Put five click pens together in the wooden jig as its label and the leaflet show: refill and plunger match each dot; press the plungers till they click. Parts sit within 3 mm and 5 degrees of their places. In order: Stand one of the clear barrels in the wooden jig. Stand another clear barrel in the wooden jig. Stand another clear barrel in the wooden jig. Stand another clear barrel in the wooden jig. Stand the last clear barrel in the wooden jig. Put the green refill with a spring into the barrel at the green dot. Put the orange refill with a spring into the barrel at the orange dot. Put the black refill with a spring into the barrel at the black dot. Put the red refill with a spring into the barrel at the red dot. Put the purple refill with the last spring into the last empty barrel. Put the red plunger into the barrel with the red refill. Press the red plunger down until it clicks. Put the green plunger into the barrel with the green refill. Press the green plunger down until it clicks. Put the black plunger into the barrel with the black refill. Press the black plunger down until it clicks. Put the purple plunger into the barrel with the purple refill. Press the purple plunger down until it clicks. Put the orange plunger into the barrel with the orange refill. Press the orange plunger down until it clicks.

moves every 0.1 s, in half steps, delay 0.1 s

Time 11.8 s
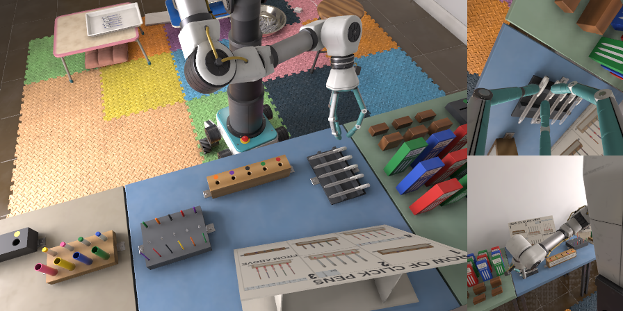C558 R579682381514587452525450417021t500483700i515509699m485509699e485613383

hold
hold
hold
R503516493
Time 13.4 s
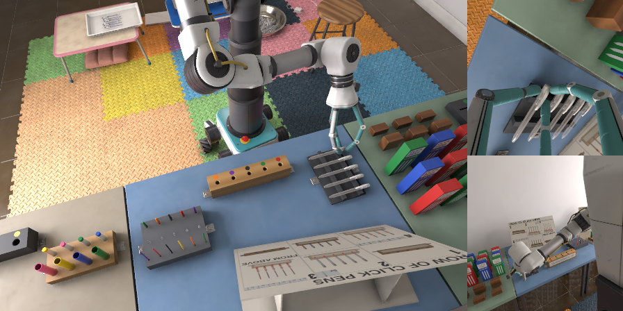C558 R580690377514587452525450417015t500487700i512507699m488508700e485615384

Rt500501500i500499500m504497500
Rm504496500
Rt500505499i497497499m503497499
Rt500510497i491494497m507494497
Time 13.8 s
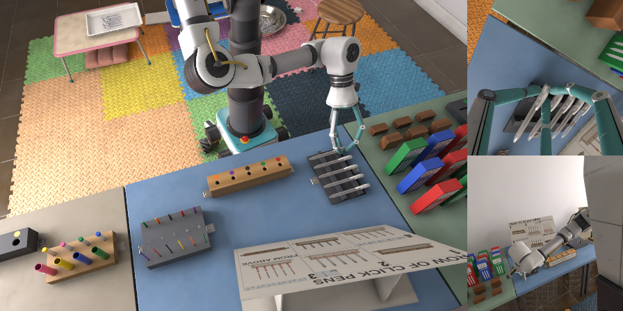C558 R580690377514586452525450417013t500488700i511507700m490508700e485615384

Rt500511496i488493495m509492495
Ri492493496
Ri496493498
Ri498494499
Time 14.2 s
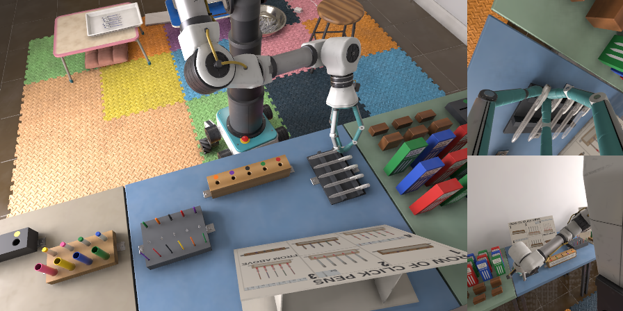C558 R580690377514587452525450417006t500489700i504506697m494506698e485615384

hold
hold
Ri498493498m504493498
hold
hold
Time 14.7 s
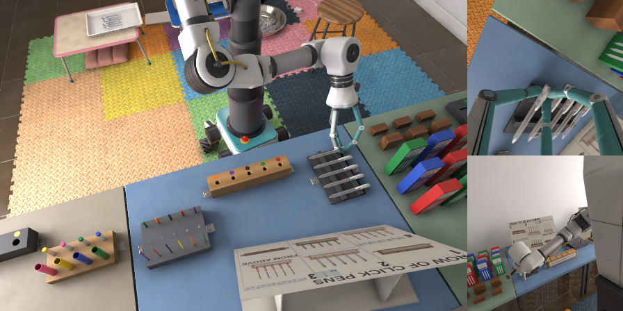C558 R580690377514587452525450417006t500489700i505506698m494506698e485615384

hold
R500476500i499492499e497482485
R497450499499502496500e490474478
R488422496498506487500i495494497m506494497e467472469
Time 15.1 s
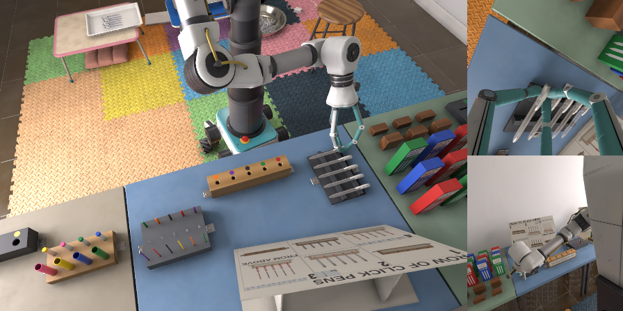C558 R580687376515586452524450417006t500488700i505506698m494506698e484614383

R475414495499510477500e441478470
R462406494496514466500e419484474
R455404492497516461500e405488478
R449410489495516457500e395490485
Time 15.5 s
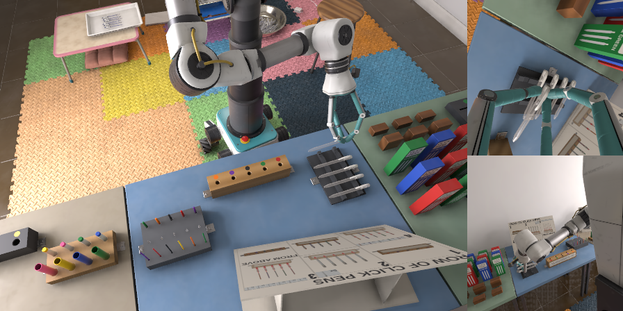C558 R576671375526582450510446417006t500489700i504506697m494506698e473611379

R442418486495516457500e389492491
R434430485494516456500e381492500
R425442483494518456500e372492508
R416456480494518456500e360488519
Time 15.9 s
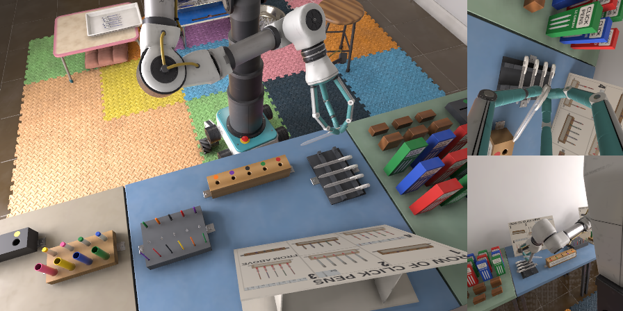C558 R566658372540573445488444418006t500489700i504506697m494506698e453611379

R409466478495518457500
R401474476495516457500
R395482475495516457500e338466551
R391488473494516456500e340452557
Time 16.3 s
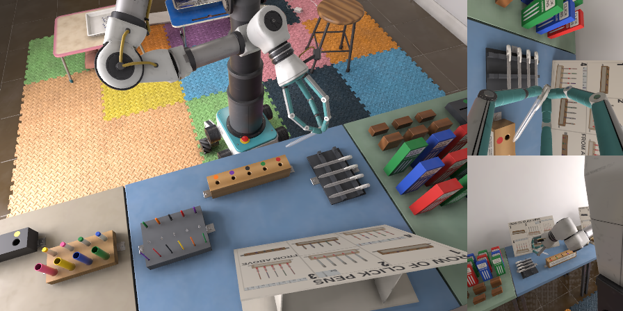C558 R553652368550562439468448421006t500489700i504506697m494506698e435610383

R391492473494516456500e349442560
R390492471494516456500e359432563
R394494473493516458500e378430560
R417496482494512467500
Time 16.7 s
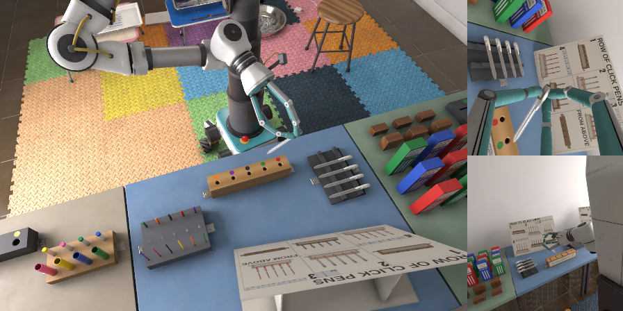C558 R532648361558544431446457427006t500489700i504506697m494506698e405600396

R444498490496508476500
R465498492498504482500e454478539
R474498494498504487500e454496553
R472500495499504488500e451512577
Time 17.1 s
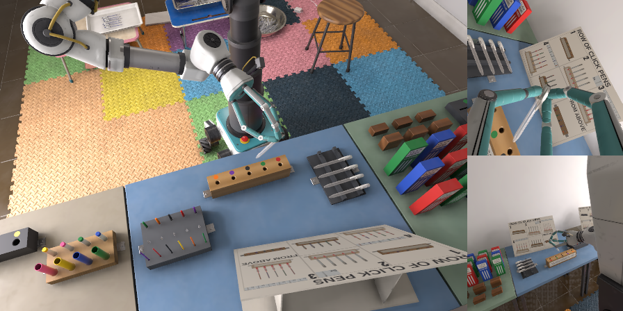C558 R524647359560536428438463430006t500489700i504506697m494506698e397596403

R473498497498504487500e453522591
R471500493498504487500e455526604
R471498493498504487500e461534617
R467498491497506485500e468540634
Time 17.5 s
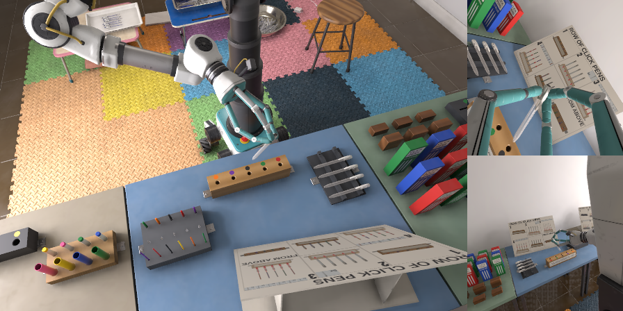C558 R520647358561531427435468431006t500489700i504506697m494506698e390603419

R462498490495506486500e480546650
R459498490495508486500e492548661
R458498488495508486500e510552666
R458498488497508485500e532556673
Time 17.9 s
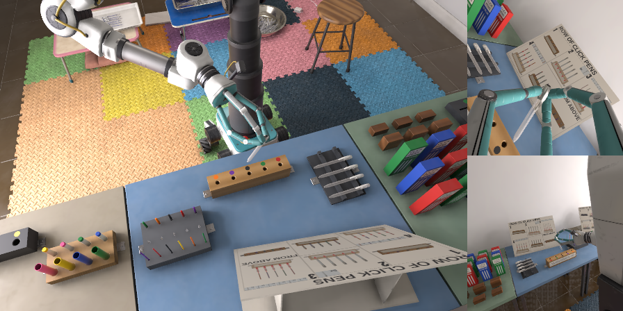C558 R514646356561526425431472434006t500489700i504506697m494506698e389610438

R454498486498508482500e563566690
R449500486496508481500e608574705
R445500487498510480500e643578697
R440502488498510480500e655566665
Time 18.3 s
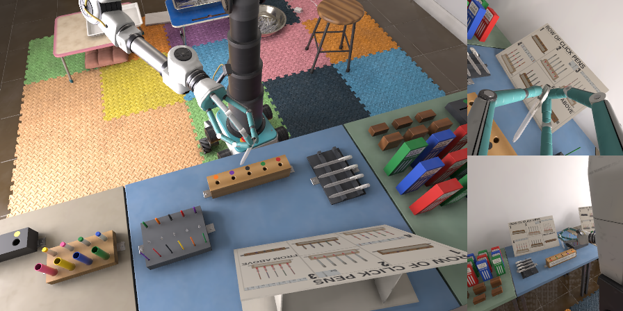C558 R505644353560518422425480438006t500489700i504506697m494506698e406626478

R427500482496512473500e651548624
R414500477495514465500e623532583
R408508476494514463500
R415524476494514467500
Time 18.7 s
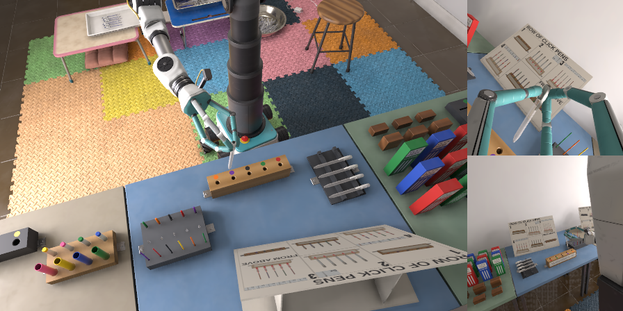C558 R492643350557506418418493443006t500489700i504506697m494506698e430633496

R436546481498510480500
R459558487
R478550493
R491530497
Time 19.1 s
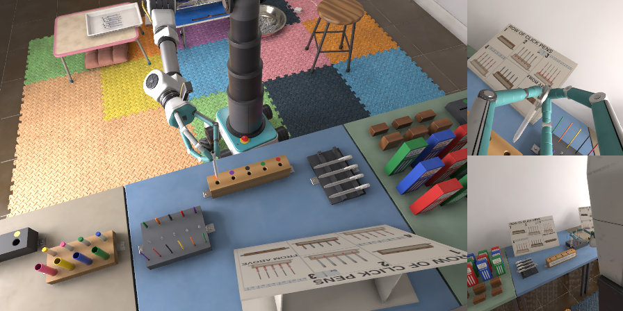C558 R483650347554500416416500446006t500489700i504506697m494506698e439636496

hold
hold
hold
hold
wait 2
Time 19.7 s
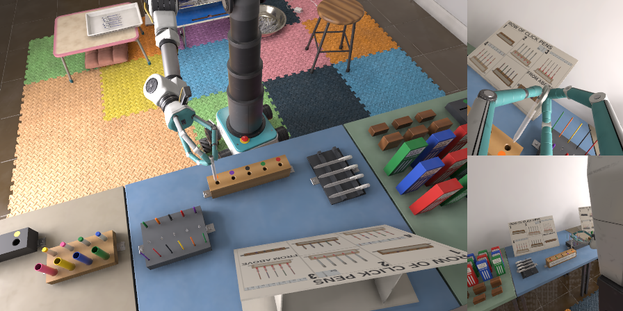C558 R482652347553500415415500447006t500489700i504506697m494506698e439637496

R503502501
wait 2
R506512501
R507524503503500501500
R507534503
R503540501
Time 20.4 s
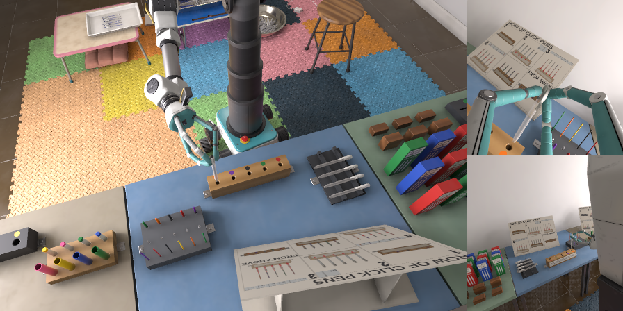C558 R483654347553501415415500447006t500489700i504506697m494506698e440637496

R503550501
R500560500
R503556501
R500544500e516506491
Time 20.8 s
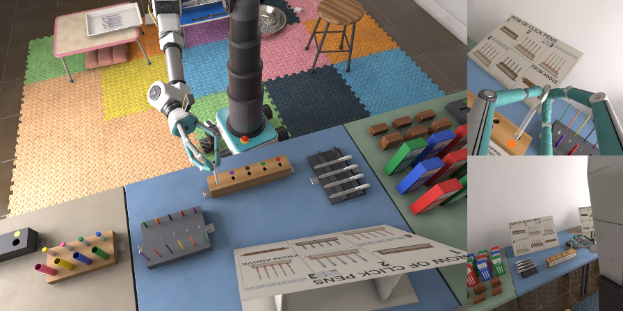C558 R483662347553501415415501447006t500489700i504506697m494506698e444639495

R501526502e509504496
R500514500e502500499
Re491498501
hold
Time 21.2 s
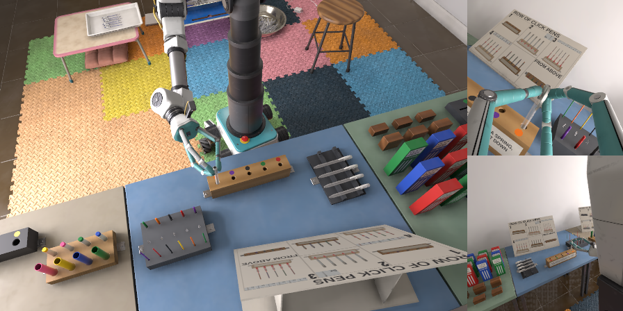C558 R483666347553501415415501447006t500489700i504506697m494506698e446640494

hold
hold
Rt500508497i497495498m504495498
Rt500503498i503498500m499498499
Rt500496500i509501502m493501501
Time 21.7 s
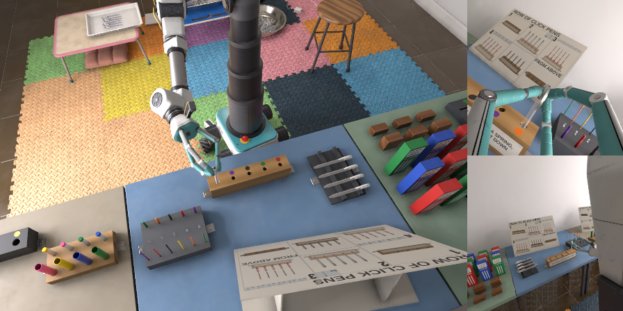C558 R483666347553501415415501447006t500488699i505506697m494506698e446640494

Rt500495500i510502502m491502501
Rt500495500i509502502m491502502
Rm496502501
Rt500499500i501501500m499501500
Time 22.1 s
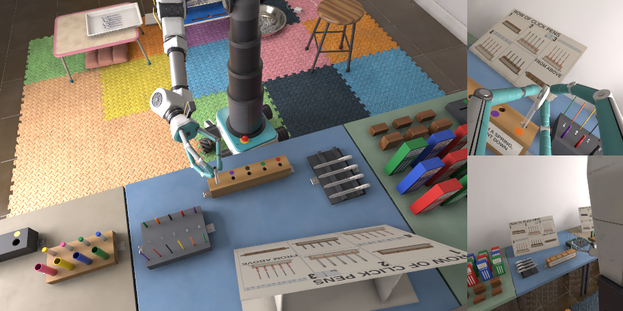C558 R483666347553501415415501447022t500482699i515508700m484508699e446640494

Rm501500500
R503502501t500501500
hold
hold
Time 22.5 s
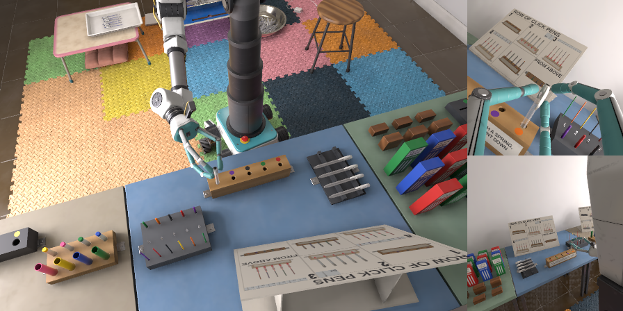C558 R483666347553501415415501447023t500482699i515509700m485509700e446640494

hold
hold
hold
hold
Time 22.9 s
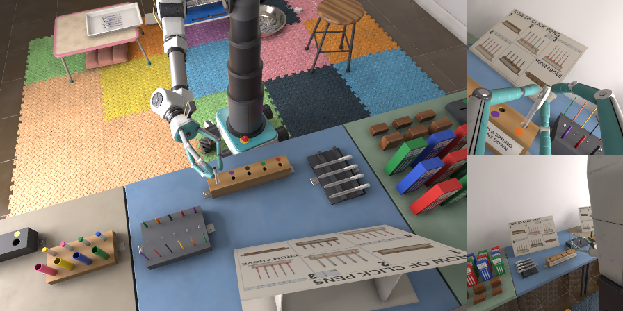C558 R483666347553501415415501447022t500483699i515509699m485509700e446640494

hold
R488492521
R480478541499500503500
R486450551501496512500
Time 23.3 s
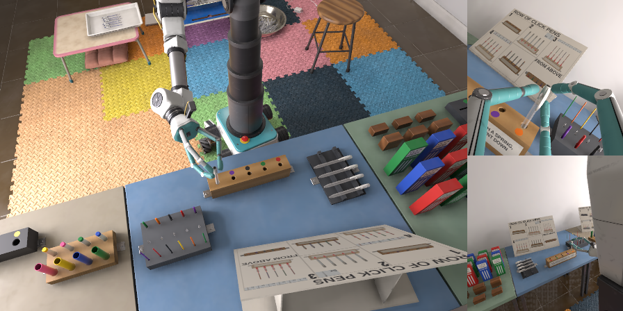C558 R482666348553502415415501447022t500483699i515509699m485509700e445638496

R507426546502492520500
R535414534503486532500
R557418526503484539500
R573440518503484539500
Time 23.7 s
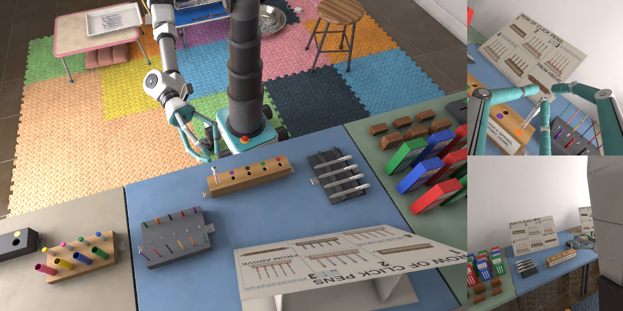C558 R484654355557510418419491443022t500483699i515509699m485509700e428629501

R581462512502484538500
R585482507502484535500e308422338
R589492506503484537500e324418294
R591500505504484538500e364424268
